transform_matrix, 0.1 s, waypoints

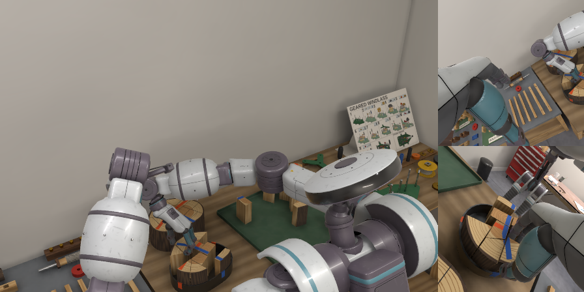R 650 228 115, -3 -1 -100, -92 -38 3, 53, tips 21 21 153, 30 94 155, 6 95 154. L 434 477 515, 0 0 -100, -100 0 0, 119, tips 21 14 152, 30 -130 154, 6 -130 154. Base. Camera -607 812 1368, 73 -44 -52, -52 -85 -1
right matrix: 0.380 -0.925 -0.026 0.650 -0.925 -0.380 -0.005 0.228 -0.005 0.026 -1.000 0.115; gripper: 0.053; thumb: 0.021 0.021 0.153; index: 0.030 0.094 0.155; middle: 0.006 0.095 0.154
left matrix: 0.000 -1.000 -0.003 0.434 -1.000 0.000 0.001 0.477 -0.001 0.003 -1.000 0.515; gripper: 0.119; thumb: 0.021 0.014 0.152; index: 0.030 -0.130 0.154; middle: 0.006 -0.130 0.154
base: 0.000 0.000 0.000

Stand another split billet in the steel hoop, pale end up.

right matrix: 0.393 -0.919 -0.019 0.650 -0.919 -0.393 -0.003 0.228 -0.005 0.018 -1.000 0.109; gripper: 0.039; thumb: 0.023 0.039 0.150; index: 0.030 0.082 0.153; middle: 0.006 0.088 0.153
left matrix: 0.000 -1.000 -0.001 0.433 -1.000 0.000 0.000 0.476 0.000 0.001 -1.000 0.516
base: 0.000 0.000 0.001
